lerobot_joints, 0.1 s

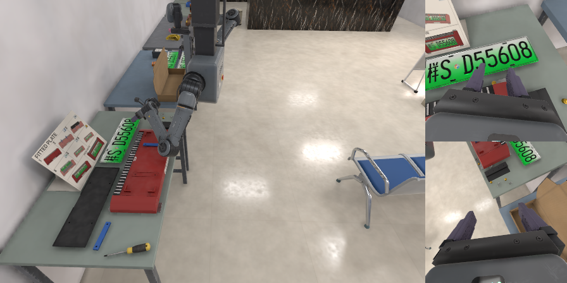R joints 43 136 -47 131 -43 63 -138, 241 -401 368, 10 64 -77, 99 -15 0, 94. L joints 14 37 -33 133 -48 -77 -101, 461 142 150, 74 -8 -67, -25 -96 -16, 48. Torso joints 467. Base. Camera -262 1365 1100, 12 -75 -66, -99 -17 1
{"right_j1.pos": 43.1, "right_j2.pos": 136.4, "right_j3.pos": -46.5, "right_j4.pos": 130.5, "right_j5.pos": -43.4, "right_j6.pos": 63.4, "right_j7.pos": -138.1, "right_grip.pos": 100, "left_j1.pos": 13.8, "left_j2.pos": 37.3, "left_j3.pos": -33.2, "left_j4.pos": 133.0, "left_j5.pos": -47.6, "left_j6.pos": -77.2, "left_j7.pos": -101.3, "left_grip.pos": 51, "t1.pos": 466.7, "forward.pos": 0.0, "left.pos": 0.0, "turn_left.pos": 0.0}

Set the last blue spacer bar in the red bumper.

{"right_j1.pos": 43.0, "right_j2.pos": 136.4, "right_j3.pos": -46.5, "right_j4.pos": 130.5, "right_j5.pos": -43.4, "right_j6.pos": 63.4, "right_j7.pos": -138.2, "right_grip.pos": 100, "left_j1.pos": 15.9, "left_j2.pos": 48.9, "left_j3.pos": -38.2, "left_j4.pos": 134.1, "left_j5.pos": -39.3, "left_j6.pos": -76.3, "left_j7.pos": -95.3, "left_grip.pos": 51, "t1.pos": 466.4, "forward.pos": 0.0, "left.pos": 0.0, "turn_left.pos": 0.0}
